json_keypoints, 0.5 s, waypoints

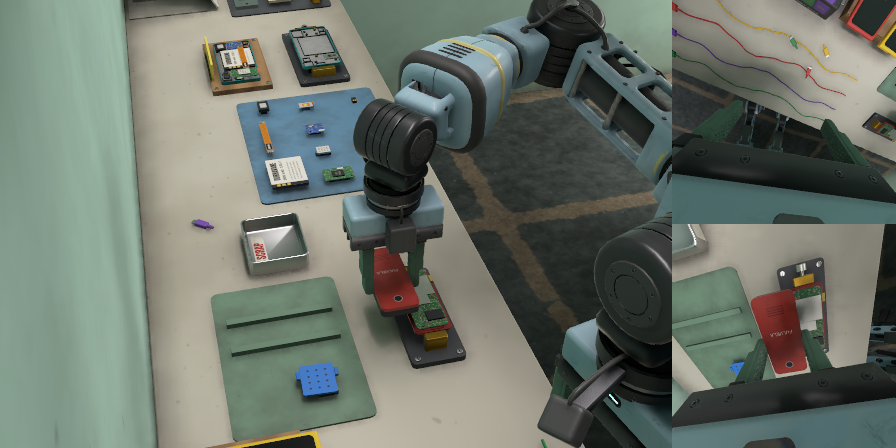R 389 -475 80, 1 1 -100, -98 21 0, 47. L 430 -46 242, 0 0 -100, 0 -100 0, 110. Camera 777 227 805, -32 -71 -62, -91 42 -2
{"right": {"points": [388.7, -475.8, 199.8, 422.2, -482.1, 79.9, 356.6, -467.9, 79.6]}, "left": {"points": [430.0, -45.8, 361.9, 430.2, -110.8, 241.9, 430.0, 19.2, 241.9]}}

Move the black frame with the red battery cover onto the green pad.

{"right": {"points": [503.3, -511.6, 184.4, 531.4, -518.0, 64.6, 476.5, -506.0, 64.2]}, "left": {"points": [430.0, -45.6, 361.9, 430.1, -110.7, 242.0, 429.8, 19.3, 241.9]}}
